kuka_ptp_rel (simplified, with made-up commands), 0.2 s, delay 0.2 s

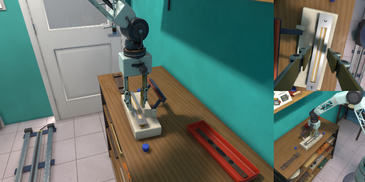R joints -9 31 105 0 44 -81, 753 120 103, 0 0 -100, -100 0 0, 51. Torso joints 25. Camera 540 -580 613, 25 82 -52, 95 -31 -2

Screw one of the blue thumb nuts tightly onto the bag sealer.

PTP_REL {A1 2.98, A2 -0.85, A3 1.26, A4 -0.05, A5 -0.49, A6 -12.26}
GRIP(41.6)
